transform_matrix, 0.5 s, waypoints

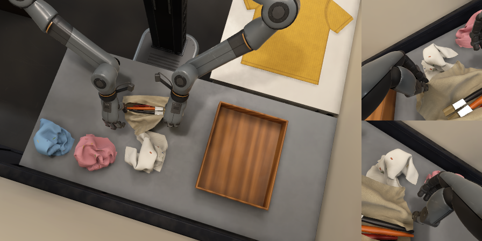R 569 51 97, -11 18 -98, 99 4 -10, 36, tips 17 20 123, 26 73 125, 6 73 124, -15 73 121. L 526 230 131, 6 -16 -99, -99 -15 -4, 0, tips 17 -39 124, 24 -51 125, 6 -47 125, -13 -48 121. Base. Camera 721 349 1165, -19 -6 -98, -30 95 0
right matrix: -0.019 0.994 -0.105 0.569 0.983 0.038 0.178 0.051 0.181 -0.100 -0.978 0.097; gripper: 0.036; thumb: 0.017 0.020 0.123; index: 0.026 0.073 0.125; middle: 0.006 0.073 0.124; ring: -0.015 0.073 0.121
left matrix: 0.146 -0.987 0.063 0.526 -0.975 -0.154 -0.159 0.230 0.167 -0.038 -0.985 0.131; gripper: 0.000; thumb: 0.017 -0.039 0.124; index: 0.024 -0.051 0.125; middle: 0.006 -0.047 0.125; ring: -0.013 -0.048 0.121
base: 0.000 0.000 0.000

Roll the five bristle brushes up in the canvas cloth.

right matrix: 0.142 0.967 -0.212 0.602 0.975 -0.099 0.199 0.085 0.172 -0.235 -0.957 0.079; gripper: 0.037
left matrix: 0.145 -0.987 0.062 0.527 -0.975 -0.154 -0.160 0.231 0.168 -0.037 -0.985 0.130; thumb: 0.020 -0.068 0.111; index: 0.022 -0.032 0.116; middle: 0.006 -0.040 0.120
